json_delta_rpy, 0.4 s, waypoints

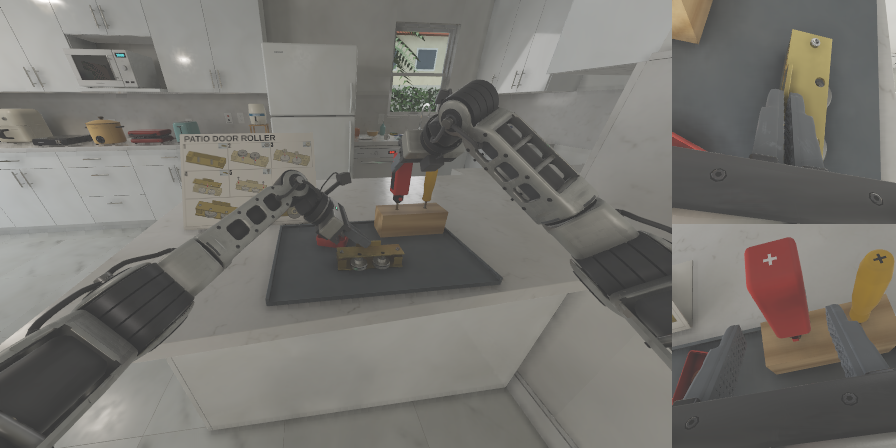R 641 -263 217, 80 -3 -60, -4 -100 0, 65. L 565 -139 64, -2 -76 -64, -100 3 0, 3. Base. Camera 130 -12 349, 87 -12 -47, -14 -99 0

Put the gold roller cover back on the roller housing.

{"right": {"position": {"x": -0.1, "y": 0.0, "z": 0.1}}, "left": {"position": {"x": 0.3, "y": 0.2, "z": 8.3}, "rotation": {"roll": 0.1, "pitch": 0.4, "yaw": 0.5}, "grip": 0.00}, "base": {"forward": -0.1, "left": 0.0, "turn_left": 0.0}}
